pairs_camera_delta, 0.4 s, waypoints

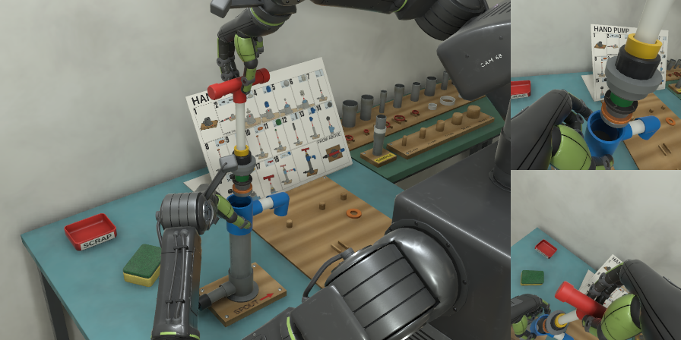R -27 -145 1042, 1 85 53, -59 -43 69, 15, tips 15 30 124, 24 60 126, 7 60 125, -10 43 56, -22 42 51. L -35 85 1180, 61 39 69, 52 46 -72, 28, tips 15 -17 124, 15 -76 125, 6 -45 63, -10 -42 56, -22 -42 51. Base. Camera 902, 0 -85 -53

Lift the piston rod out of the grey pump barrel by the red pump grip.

R: position x=+55 y=-21 z=+22 grip=-14 thumb thumb_x=+4 thumb_y=+21 thumb_z=-7 index index_x=-2 index_y=-12 index_z=-4 middle middle_x=-1 middle_y=-9 middle_z=-4 ring ring_x=+0 ring_y=+0 ring_z=+0 little little_x=+1 little_y=-1 little_z=+2 | L: position x=+0 y=+0 z=+0 grip=+7 thumb thumb_x=+0 thumb_y=+6 thumb_z=+0 index index_x=+0 index_y=-6 index_z=+0 middle middle_x=+0 middle_y=+0 middle_z=+0 ring ring_x=+0 ring_y=+1 ring_z=+0 little little_x=+0 little_y=+0 little_z=+0 | base forward=+1 left=+0 turn_left=+0.0
